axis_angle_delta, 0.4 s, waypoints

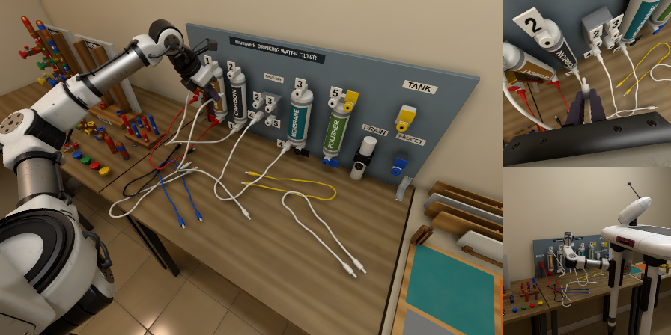R 810 194 281, 45 -12 -88, -24 -97 1, 12. Base. Camera 294 -296 684, 57 39 -72, 54 -84 -4

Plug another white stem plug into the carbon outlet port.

position: 5.9 2.6 2.1; rotation: 0.00 0.01 1.00 14.4; gripper: 0.0
base: 0.0 0.0 0.0
